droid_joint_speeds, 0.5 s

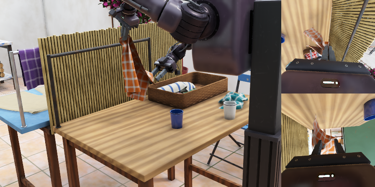R joints 91 62 -123 93 -10 43 57, 517 -165 182, 11 87 -47, -99 13 0, 41. L joints 122 23 -99 99 -71 7 69, 548 2 406, 44 -20 -88, 88 -12 46, 2. Torso joints 794. Camera -448 1068 583, 62 -72 -29, -77 -64 -5

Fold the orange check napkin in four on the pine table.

[0.02, 0.00, -0.01, 0.01, -0.03, -0.03, -0.02, 0.63, 0.02, 0.06, 0.00, 0.04, 0.00, -0.02, -0.02, 1.00, 0.000]
